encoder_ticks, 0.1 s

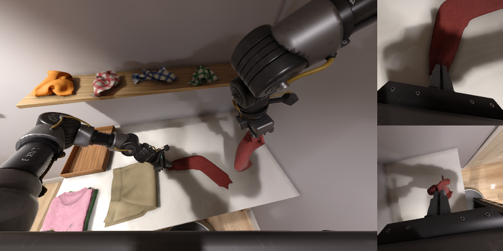R joints 137 11 -121 134 -72 26 94, 398 -225 1189, 10 -41 -91, -97 -23 0, 4. L joints 74 30 -125 100 -19 -13 -109, 458 113 811, 12 -48 -87, -97 -23 -1, 4. Torso joints 834. Base. Head 0 48. Camera 129 0 1528, 67 0 -74, 0 -100 0
3607,2177,677,3568,1229,2339,3119,4,2891,2392,624,3185,1835,1902,803,4,834,0,0,2048,2047,2595

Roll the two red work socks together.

3604,2178,676,3557,1228,2344,3139,0,2891,2392,624,3184,1835,1903,803,6,834,0,0,2048,2049,2595
